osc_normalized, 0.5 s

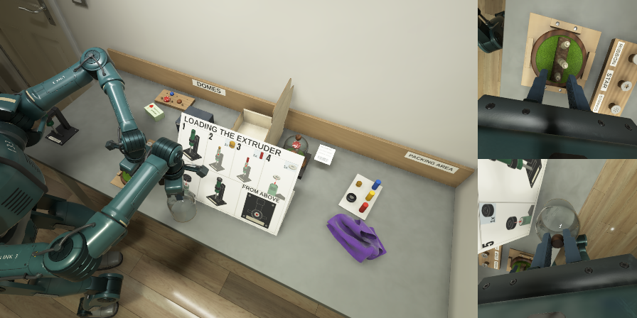R 543 -42 156, -2 1 -100, 0 -100 -1, 20. L 380 131 56, -21 15 -97, 57 82 0, 33. Base. Camera 658 -515 939, 9 59 -80, 99 -14 0

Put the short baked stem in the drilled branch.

[0.000, 0.000, 0.000, 0.000, 0.000, 0.000, 1.00, -0.004, -0.001, 0.213, 0.000, 0.000, 0.000, 0.40, 0.000, 0.000, 0.000]
